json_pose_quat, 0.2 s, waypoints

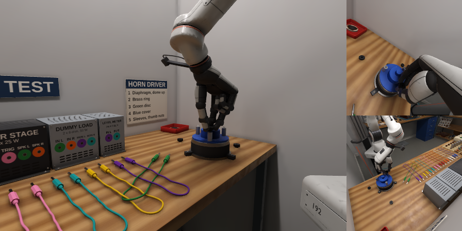R 325 -377 918, 1 0 -100, -73 -68 0, 17, tips 21 47 177, 34 84 178, 9 85 178, -14 60 80, -31 59 72. Base. Camera 422 260 1038, 4 -99 -14, -100 -4 0
{"arm": {"position": [0.325, -0.377, 0.918], "rotation": [0.000, 0.917, -0.400, 0.005], "gripper": 0.017, "thumb": [0.021, 0.047, 0.177], "index": [0.034, 0.084, 0.178], "middle": [0.009, 0.085, 0.178], "ring": [-0.014, 0.060, 0.080], "little": [-0.031, 0.059, 0.072]}, "base": [0.000, 0.000, 0.000]}

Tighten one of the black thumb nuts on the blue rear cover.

{"arm": {"position": [0.324, -0.378, 0.917], "rotation": [0.002, 0.651, -0.759, -0.003], "gripper": 0.002, "thumb": [0.023, 0.060, 0.173], "index": [0.032, 0.078, 0.176], "middle": [0.009, 0.080, 0.176], "ring": [-0.015, 0.060, 0.080], "little": [-0.030, 0.059, 0.073]}}
